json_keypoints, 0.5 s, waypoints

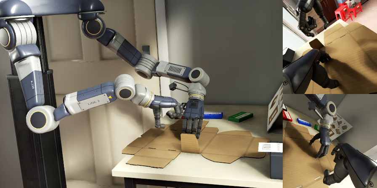R 520 49 98, 18 26 -95, 57 76 32, 35, tips 15 12 111, 16 82 112, 6 44 74, -10 40 66, -22 39 59. L 527 166 16, -9 -3 -100, -25 97 -1, 75, tips 15 0 124, 21 -91 126, 4 -89 123, -12 -93 122, -27 -92 108. Base. Camera 1125 -1115 498, -52 83 -21, 85 51 -7
{"right": {"points": [497.9, 18.2, 211.5, 504.0, 28.0, 88.9, 535.3, 70.3, 106.4], "thumb": [15.4, 12.4, 111.2], "index": [15.6, 81.7, 111.8], "middle": [5.8, 43.9, 74.1], "ring": [-10.2, 40.0, 66.0], "little": [-21.7, 38.7, 59.4]}, "left": {"points": [537.3, 169.2, 135.8, 514.9, 211.6, 16.0, 538.4, 120.0, 16.6], "thumb": [15.4, -0.3, 123.9], "index": [21.0, -91.2, 125.7], "middle": [4.0, -88.5, 123.3], "ring": [-12.4, -92.7, 121.6], "little": [-27.2, -92.5, 108.0]}, "base": [0.0, 0.0, 0.000]}

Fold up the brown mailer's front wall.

{"right": {"points": [373.6, 51.4, 184.2, 367.6, 48.3, 61.2, 413.8, 77.7, 70.8], "thumb": [15.5, 12.4, 111.2], "middle": [5.9, 43.9, 74.5], "ring": [-10.4, 40.0, 66.8], "little": [-21.4, 38.7, 59.3]}, "left": {"points": [536.6, 169.7, 125.9, 513.0, 211.9, 6.6, 536.0, 121.7, 6.4], "thumb": [15.3, -3.3, 124.3], "index": [21.0, -91.4, 125.7], "middle": [3.6, -91.6, 124.9], "ring": [-12.4, -92.4, 121.6], "little": [-27.2, -93.2, 107.9]}, "base": [0.0, 0.0, 0.001]}
